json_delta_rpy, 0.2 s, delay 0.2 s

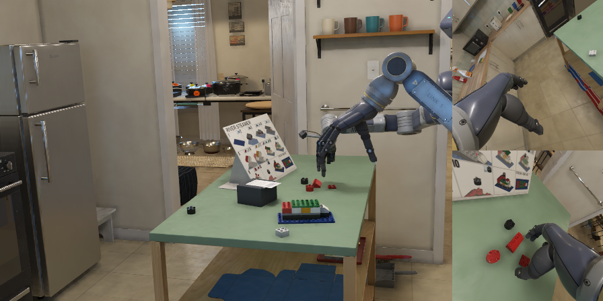R 507 -524 874, 1 1 -100, 16 -99 -1, 75, tips 15 2 124, 23 92 125, 7 93 125, -9 40 66, -22 39 60. L 413 377 1136, 0 0 -100, -100 0 0, 96, tips 15 12 123, 21 -106 124, 4 -106 125, -13 -107 122, -28 -104 102. Base. Camera 424 1656 1426, 21 -96 -20, -98 -21 -5

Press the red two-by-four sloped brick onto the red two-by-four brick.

{"right": {"position": {"x": 5.3, "y": -7.4, "z": -7.8}, "rotation": {"roll": 0.1, "pitch": 0.5, "yaw": -2.3}, "grip": 0.80}}
